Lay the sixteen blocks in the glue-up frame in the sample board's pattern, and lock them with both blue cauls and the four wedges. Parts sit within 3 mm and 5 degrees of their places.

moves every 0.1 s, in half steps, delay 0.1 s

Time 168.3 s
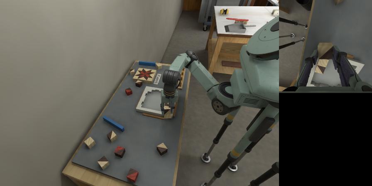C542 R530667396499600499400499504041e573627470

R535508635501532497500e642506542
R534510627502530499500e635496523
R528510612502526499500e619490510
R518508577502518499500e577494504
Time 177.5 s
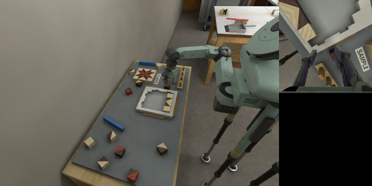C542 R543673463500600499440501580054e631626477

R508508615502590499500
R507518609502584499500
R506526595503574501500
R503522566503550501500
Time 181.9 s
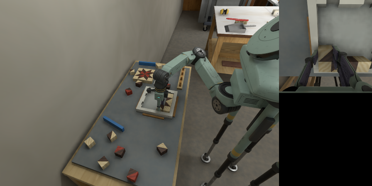C542 R520680414500600500532500595041e587626475

R501502497500500500510
R500502500500500500505
hold
R500500500
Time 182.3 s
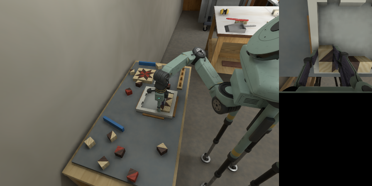C542 R521680414500600500532500595046e587626475

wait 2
R499476498
R494454496500502500508
R474460478500508500500
R449478458500516500500e430496472
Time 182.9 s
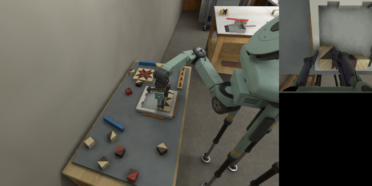C542 R520677414500600500532500595046e587624474

R417494434500526500500e392510457
R395500415500534500500e376498433
R386500406500538500500e371508420
R384500404501540502500e375518410
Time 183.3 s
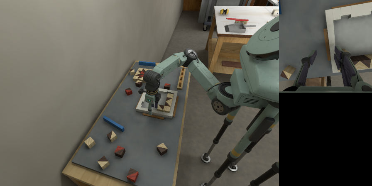C542 R507673403500600500546500589054e567623465

R381506403501540502500
R382510405501538502500
R388516409501536504500
R401524421500532504500
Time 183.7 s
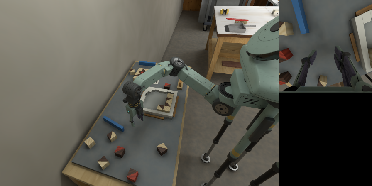C542 R483674383502600500569499572054e543625443

R434522449500522504500
R463514472500512504500
R485506489
R495504498499502503500
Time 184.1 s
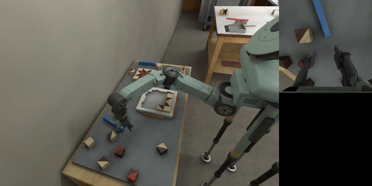C542 R465678368501600500582499557054e533628426

hold
hold
B501500501
B508504506
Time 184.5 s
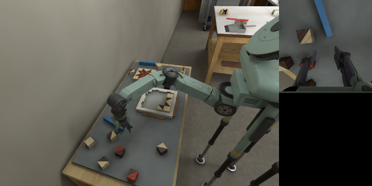C542 R464678367500600500583500556054e533628426

R500500500 B521511516
B535519527
B544524535
B547526537
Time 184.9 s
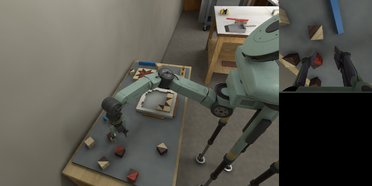C542 R457678358499600500580501560054e522628419

B542523534
B532517525
B518509514
hold
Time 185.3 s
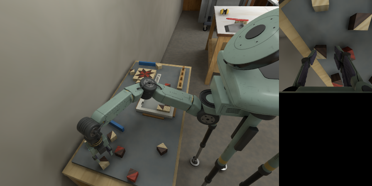C542 R439679333500600500574500567054e498628401

hold
hold
hold
hold
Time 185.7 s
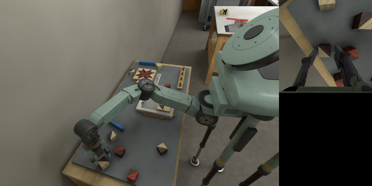C542 R438678332500600500574500568054e497628400

hold
hold
R499510496
R498518494
R499524496
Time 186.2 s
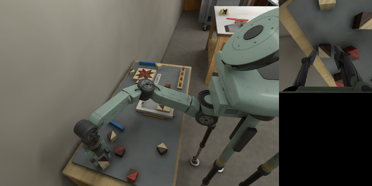C542 R438679331500600500574500568054e497628400

R499524498500500500496
R500518500
R500514500500498500479
hold
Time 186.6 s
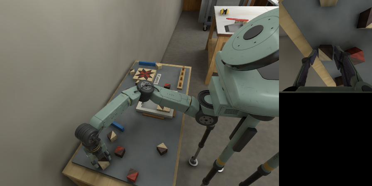C542 R438684331500600500574500568050e496631400

R500502500
hold
hold
R505476507
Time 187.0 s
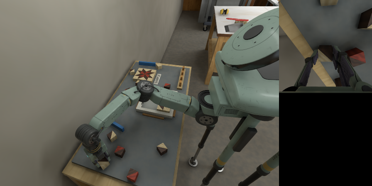C542 R438684331500600500573500568041e496631400

R516452517500498500500
R537426543500494500500
R558416569500488500500
R575438589499486498500
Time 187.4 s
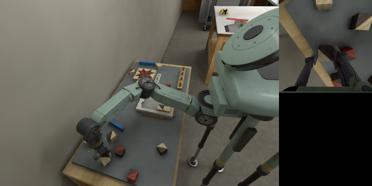C542 R442675335499600500572500570041e499626404

R583468600501484497500
R588490605501482497500
R588498605501482497500e576504608
R590500606501482497500e580514603
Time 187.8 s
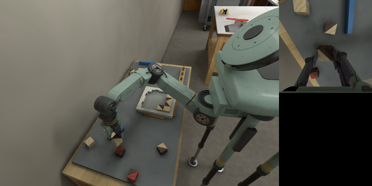C542 R456667352499600500564501576041e512620427

R587500603500484496500
R590500606501484497500
R588500605501482497500
R589502604501482497500
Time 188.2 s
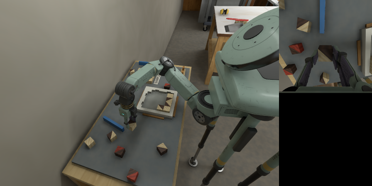C542 R477667377499600500553501585041e531623448

R590502606501482497500
R590504606501482497500e634520554
R587508603501484497500e647504538
R582510596501484497500e642504525
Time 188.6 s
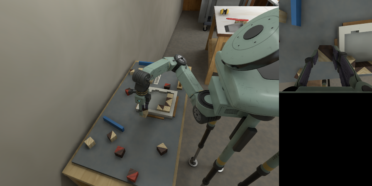C542 R495667400499600500542500591041e557629462

R568508583499486498500e621506512
R547508557499490498500e586498500
R525504531e550490495
R509502511e517490495
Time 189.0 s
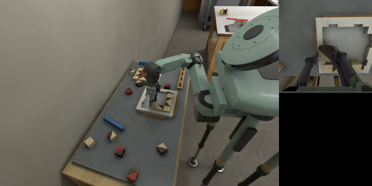C542 R508669416499600500534500594041e582630466

hold
R500500500
hold
R500504500
R500522500
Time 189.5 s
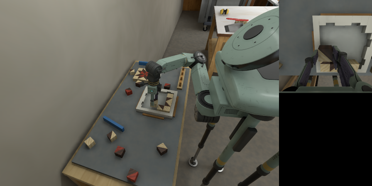C542 R510669418500600500532500595041e585629465

R498540501
R498548501
R500542500
R503526497
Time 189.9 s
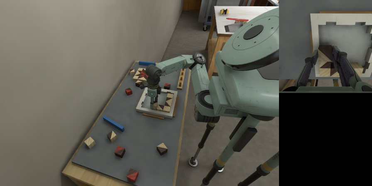C542 R510676418500600500532500595041e585632466

R504512494
R503504497
R502502499500500500510
R500502500500500500505
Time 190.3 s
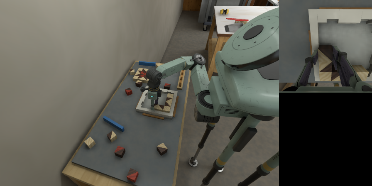C542 R511680418500600500532500595041e585633467

hold
hold
hold
hold
R499476498
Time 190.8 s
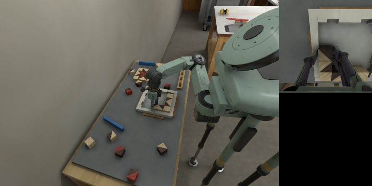C542 R511680418500600500532500595046e585633467

R494456496500500500508
R474460484500502500500
R449480469500506500500
R416492452500510500500
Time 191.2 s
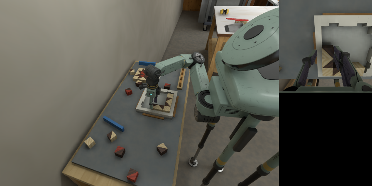C542 R508674416499600500533500594051e582630466

R391496438500514500500
R377498431500514500500e357480465
R374500428500514500500e348508460
R376502427501516502500e361508448
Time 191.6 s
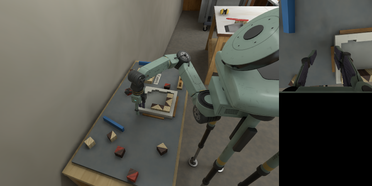C542 R487672404501600500541499591054e557623460

R374502428501516502500e372500435
R377500429499516503500
R377500429499514503500
R375502430501514504500
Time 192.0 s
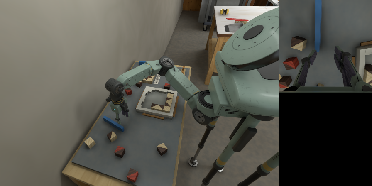C542 R458673386502600500552499585054e529623446

R375504430501516504500
R374510428500516504500
R375516430500516504500
R386522436501514502500
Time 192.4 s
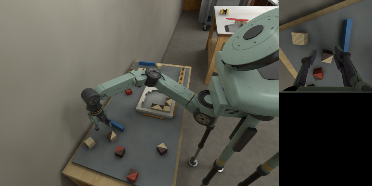C542 R432674371501600500561499579054e508625424

R402524445501512502500
R433520462501508504500
R459512480
R483506494500502504500
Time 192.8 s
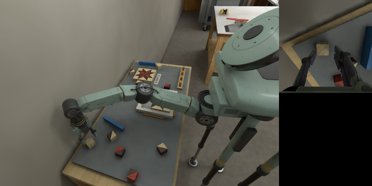C542 R415677361502600500567499574054e495632398

hold
hold
hold
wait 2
R500522500501498497500
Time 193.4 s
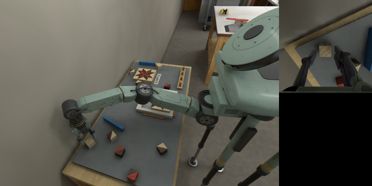C542 R413678360499600500568501573054e495632396

R500538500500496496496
R498538501
R499524503499498498480
hold
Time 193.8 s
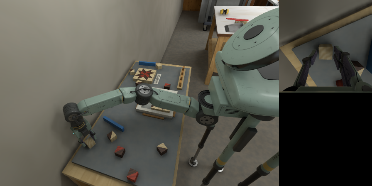C542 R413682359500600501567500574051e494635397

R500502500499500496500
hold
hold
R507474508499498496500
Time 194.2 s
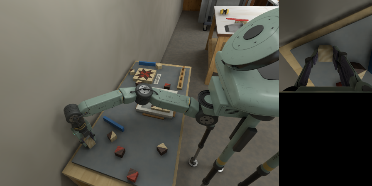C542 R413685360499600501567500574041e494635398

R522446517499496496500
R552420537499494498490
R583414555500490500500
R605440574500486500500
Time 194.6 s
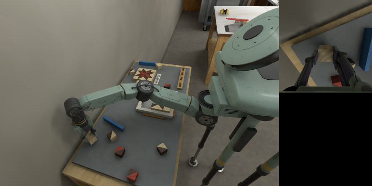C542 R418675363500600501565499576041e497630403

R616472580499484498500
R622494584500484496500
R622498583500484496500
R622498583499484496500e601500602
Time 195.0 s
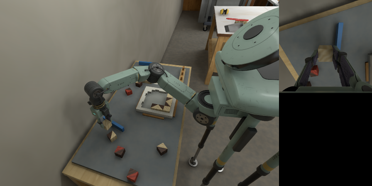C542 R438667378499600501557500582041e515621431

R622498583499484498500e606506593
R620500583501484497500
R622502583501484497500
R622504583499484498500
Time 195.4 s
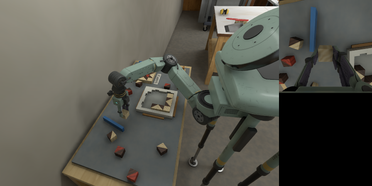C542 R466667398498600501546500589041e538621451

R622508583499484498500
R610510576500486496500
R598510566501488497500
R568508546501492497500
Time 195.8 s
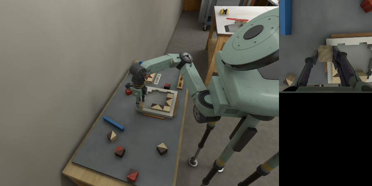C542 R488668413498600501537500593041e565627463

R538504526501494497500
R515502509
hold
hold
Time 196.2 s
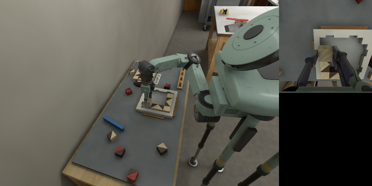C542 R500669422499600501532499595041e576630466

hold
R498506501498500501500
R498514501
R498524501
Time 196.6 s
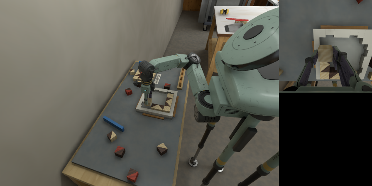C542 R500670422499600501532500595041e576631466

R498534501
R500540500e501528508
R502538499
R503526497
